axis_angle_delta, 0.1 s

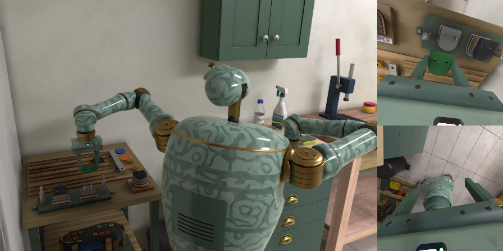R 432 -129 936, 0 0 -100, 0 -100 0, 110. L -26 539 973, -1 0 -100, -82 57 0, 53. Base. Camera -859 -369 1564, 83 46 -33, 49 -87 2

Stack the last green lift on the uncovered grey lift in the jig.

right position: 0.0 0.0 0.0
left position: -2.9 -2.0 -0.9; rotation: 0.06 0.05 -1.00 1.1; gripper: 4.8
base: 0.0 0.0 0.0
